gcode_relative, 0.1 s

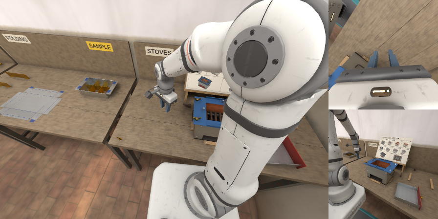R 407 193 173, 0 0 -100, 68 74 0, 30. Base. Camera -1 158 674, 62 6 -78, 10 -100 0

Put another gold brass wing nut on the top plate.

G91 G1 X-10.1 Y19.5 Z-7.9 A0.1 B-0.1 C8.8 S30.0
